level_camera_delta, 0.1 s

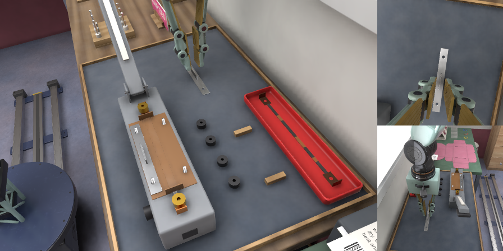R -35 401 601, 0 100 0, 94 0 34, 18. Camera 1245, -8 72 69, 99 11 0

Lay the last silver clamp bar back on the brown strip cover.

R500515500
